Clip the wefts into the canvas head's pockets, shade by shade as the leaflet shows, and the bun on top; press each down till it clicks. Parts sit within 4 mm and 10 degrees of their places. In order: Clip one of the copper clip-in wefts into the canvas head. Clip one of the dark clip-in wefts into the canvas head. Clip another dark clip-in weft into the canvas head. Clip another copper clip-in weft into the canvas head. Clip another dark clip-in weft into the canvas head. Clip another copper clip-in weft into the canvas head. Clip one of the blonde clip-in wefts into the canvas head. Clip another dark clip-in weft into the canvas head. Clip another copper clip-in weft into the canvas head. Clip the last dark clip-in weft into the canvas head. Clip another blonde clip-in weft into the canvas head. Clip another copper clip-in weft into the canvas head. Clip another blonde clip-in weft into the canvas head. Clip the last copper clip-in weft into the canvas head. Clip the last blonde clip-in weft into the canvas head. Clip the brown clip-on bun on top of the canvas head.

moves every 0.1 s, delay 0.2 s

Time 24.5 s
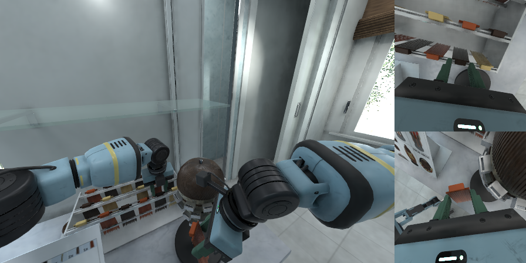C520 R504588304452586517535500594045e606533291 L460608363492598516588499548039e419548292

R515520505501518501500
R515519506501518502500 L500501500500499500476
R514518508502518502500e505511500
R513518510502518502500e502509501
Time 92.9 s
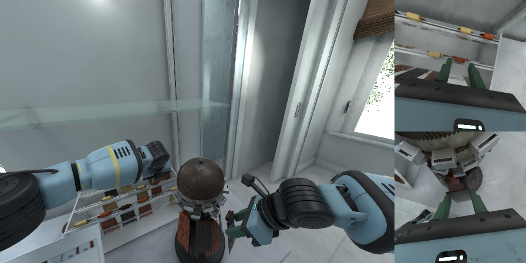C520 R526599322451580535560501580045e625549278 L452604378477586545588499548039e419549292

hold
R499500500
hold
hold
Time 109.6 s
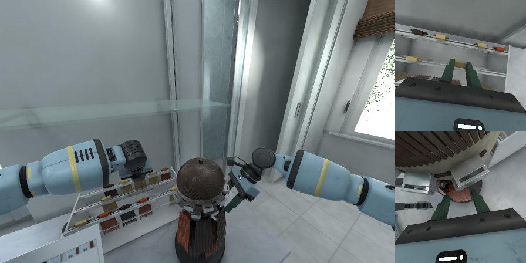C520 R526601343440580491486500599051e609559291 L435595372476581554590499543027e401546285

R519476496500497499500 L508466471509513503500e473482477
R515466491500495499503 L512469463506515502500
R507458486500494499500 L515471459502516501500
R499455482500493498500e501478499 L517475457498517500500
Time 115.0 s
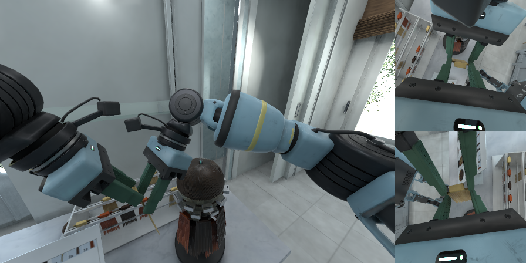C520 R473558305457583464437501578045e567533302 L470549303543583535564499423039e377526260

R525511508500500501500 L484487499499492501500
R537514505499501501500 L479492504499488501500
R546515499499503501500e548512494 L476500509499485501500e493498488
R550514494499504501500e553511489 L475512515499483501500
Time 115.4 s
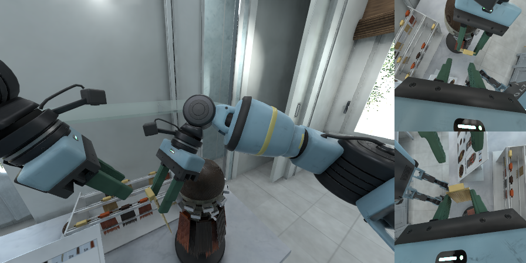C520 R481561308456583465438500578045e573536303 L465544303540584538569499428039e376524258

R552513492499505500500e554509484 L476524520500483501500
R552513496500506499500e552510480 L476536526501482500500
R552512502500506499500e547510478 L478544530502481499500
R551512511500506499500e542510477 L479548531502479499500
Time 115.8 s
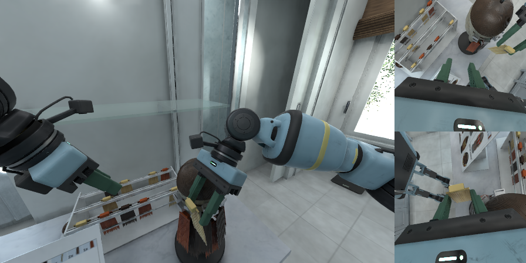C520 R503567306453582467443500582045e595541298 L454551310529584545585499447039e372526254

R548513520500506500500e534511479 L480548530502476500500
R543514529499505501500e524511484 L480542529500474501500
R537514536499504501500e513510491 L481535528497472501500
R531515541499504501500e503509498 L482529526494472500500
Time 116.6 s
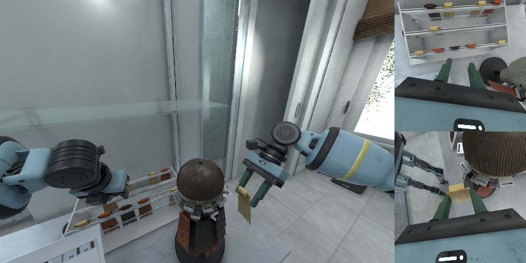C520 R537580330446580473457501590045e616550287 L437585335493588546598498519039e377536265

R492518535501505500500 L492528518494485498500
R485514526501505499500 L493529515496489498500
R481509517501504499500e483501509 L494526512498494499500
R483506509501503500500e488497508 L496519508500498500500
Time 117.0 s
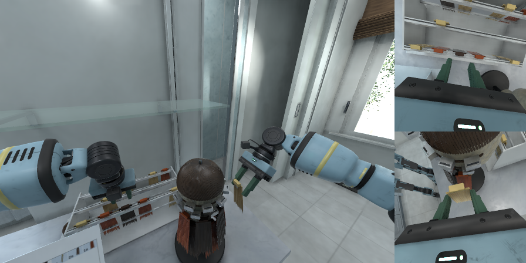C520 R537588346444579477464501593045e608554292 L434596343485593532590499544039e384540273

R488503503e493499505 L498512504501499500500
R494500500 L499506502
hold
R499500500
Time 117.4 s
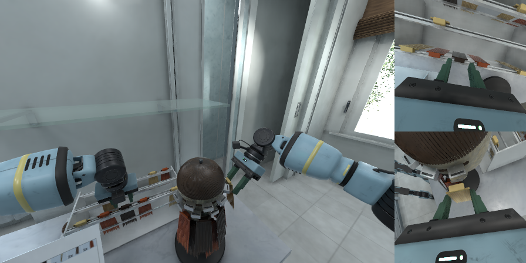C520 R531590350443580480467500595045e603554296 L432603346484594531588499548039e386544275

hold
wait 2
R499500499 L500501500
R497501499 L500503501
R495501499 L499505502
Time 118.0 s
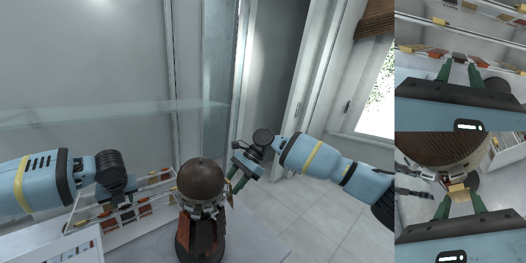C520 R531590349443580480467500595045e602554296 L432603346484594531588499548039e386544275

R494500498 L499505502
R495500498 L499505501
R495500498 L499505501
R495500498 L499505502
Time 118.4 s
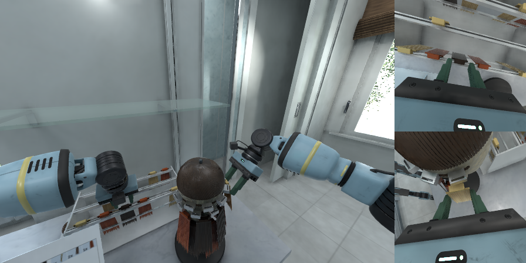C520 R529590349443580480467500594045e602554296 L432605346484594531588499548039e386545276

R495500499 L499505502
R497500499 L499505502e502497501
R498500499 L499505502e502497501
R499500499 L500504502e501501501
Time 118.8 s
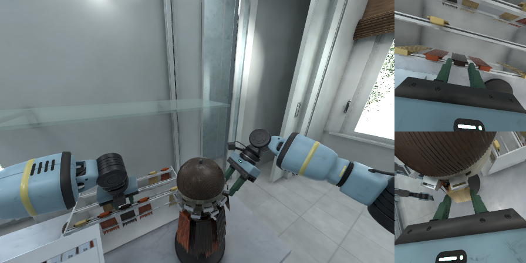C520 R527590348443580480467500595045e601554296 L431607347484594531588499548039e386546276

R499503499 L500506501
R500502500 L499503501
R500501500
R500502500 L500501500500500500476
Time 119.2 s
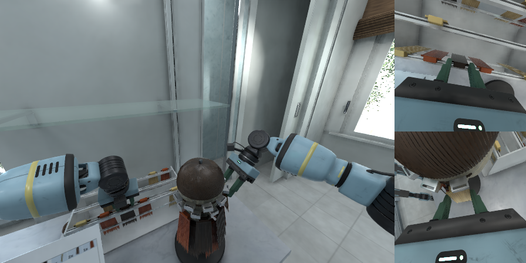C520 R526591348443580480467500595045e601555296 L431610348484594531588499548039e387546276

R500502500 L500500500
R500503500 L500500500
R500504500
R500505500
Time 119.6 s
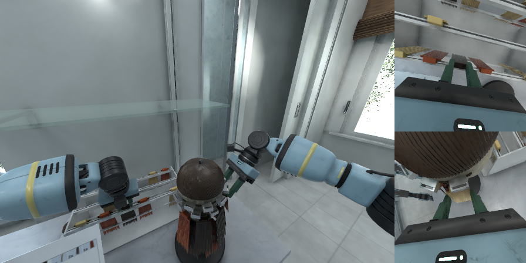C520 R526592348443580480467500595045e601555296 L431610348484594531588499548027e387547276

R500505500
R500500500
hold
hold
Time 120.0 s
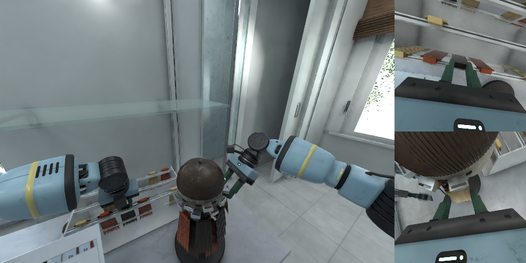C520 R526593348443579480467500595045e601556296 L431610348484594531588499548027e387547277

hold
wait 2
R501499500500500500514
R501499500500500499506
R500500500
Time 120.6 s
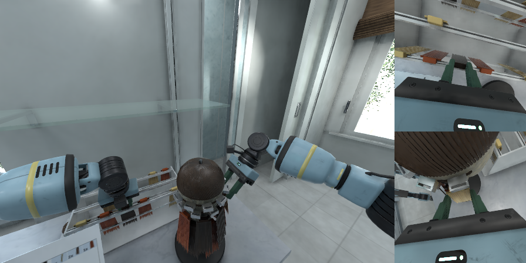C520 R526593348443580480467500595054e601556296 L431610348484594531588499548027e387547276

R499501500499500500500 L500496500
R500501500 L500490500
R504499501 L500480501501501501500
R508498502 L499470501503503502500
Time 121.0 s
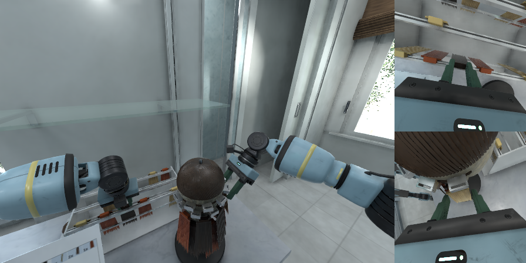C520 R526593348443580480467501595051e601556296 L431609348484594531588499548027e387546276

R512494503 L499461499506506503500
R515489503500499499500 L501456496509509504500
R514479500501498499500 L504454490510512504500e488479484
R511471496501497499503 L507455483509515503500
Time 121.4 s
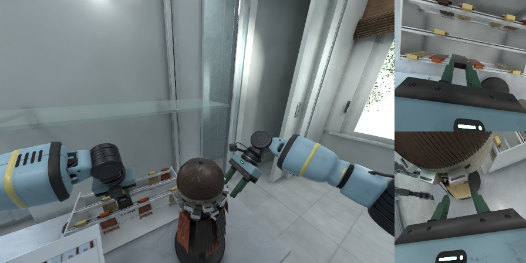C520 R530591349443580479467501594051e602555296 L431595348484591539591499542027e385542274

R504463491501496498500 L511459478507516502500
R495458486501496497500e497476501 L515463475505517501500
R487455482501496497500e496473499 L518466473502519500500
R483456480501496497500 L519468472500519500500
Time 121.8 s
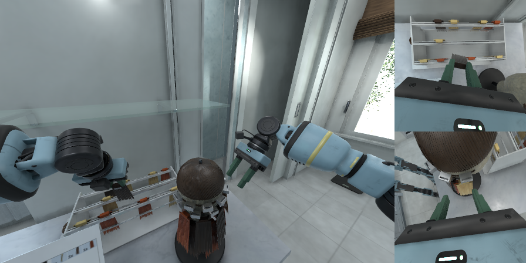C520 R533577346446581478463500593054e603550295 L435576340490584553598499520027e379534266

R478459479501496497500 L520471473499519500500
R475464479501496497500 L519475473497518500500
R470467478501496498500 L518474475497518500500
R466474477500495499500e479480504 L518474476498519500500
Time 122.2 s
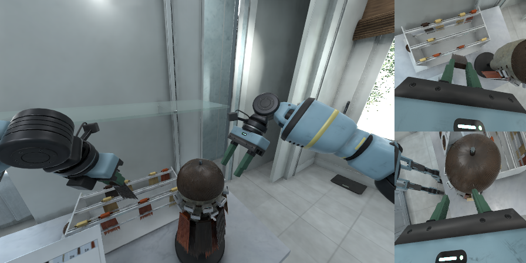C520 R524558337452585477457500590054e598538296 L444562327507584554599499488027e375529260

R462480476500493499500 L518476477498519500500e500492494
R459483476501492499500 L517478477499519500500
R457483476501492499500 L519479478499519500500
R457486476501493499500 L519484479499519501500
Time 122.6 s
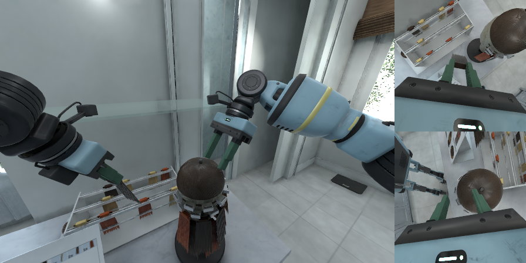C520 R510548327456586473450501586054e591531297 L451551317519585548593499464027e375526257

R458490476501493499500 L520487482499518501500
R461495477501494499500e470490501 L521492483498517500500
R465500479500496500500e475492500 L521497486498516500500
R471505482500497500500 L520501489499514501500
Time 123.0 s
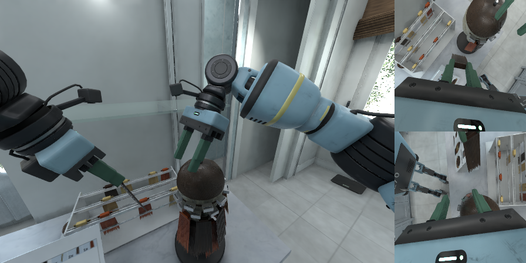C520 R492543317461587470440501580054e576526299 L460545308530586541580500440027e376523257

R479511487 L519506492499511501500e508497508
R485512490501499500500 L517509496499508501500e507498508
R490511494 L512510498499506500500
R495508496 L507508500500503500500
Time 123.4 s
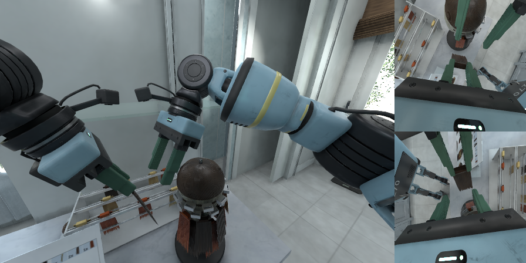C520 R480546310462587469437501578054e567525300 L468546304536587533567500426027e379522261

L503504501
R500501499 L501502500
R500500500
hold
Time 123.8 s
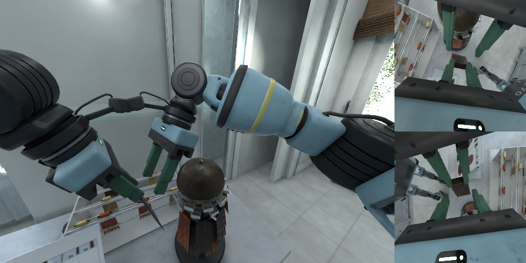C520 R478548308462587469437500578054e566526300 L471549304537588531564500423027e381523263

hold
R497505498
R495511496
R494514495
R494514495
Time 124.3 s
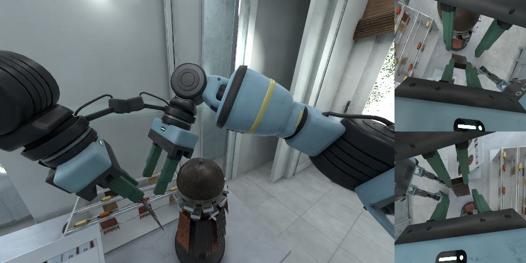C520 R477549308462587469437500578054e566526300 L471549304537588531564500423027e381523263

R495512496
R496509497
R497507498
R498505498
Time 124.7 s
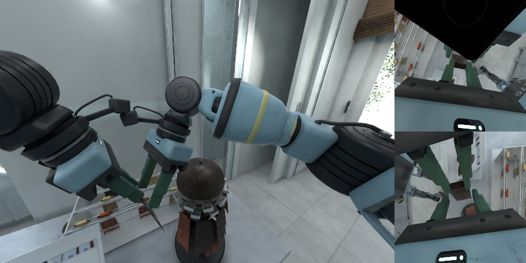C520 R475555306462587469437500578054e566529301 L471549304537588531564500423027e381523263

hold
hold
R500500500500500500479
hold
